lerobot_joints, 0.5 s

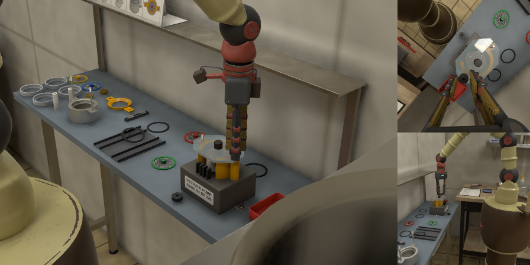R joints 31 8 33 96 0 42 36, 481 -273 153, 0 0 -100, 92 39 0, 32. Torso joints 265. Camera -467 -687 748, 78 41 -48, 47 -88 0
{"j1.pos": 31.4, "j2.pos": 8.4, "j3.pos": 33.0, "j4.pos": 95.9, "j5.pos": 0.2, "j6.pos": 42.5, "j7.pos": 35.5, "grip.pos": 24, "t1.pos": 265.0}

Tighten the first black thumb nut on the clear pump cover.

{"j1.pos": 31.4, "j2.pos": 8.2, "j3.pos": 33.0, "j4.pos": 96.0, "j5.pos": 0.1, "j6.pos": 42.3, "j7.pos": -35.4, "grip.pos": 24, "t1.pos": 265.0}
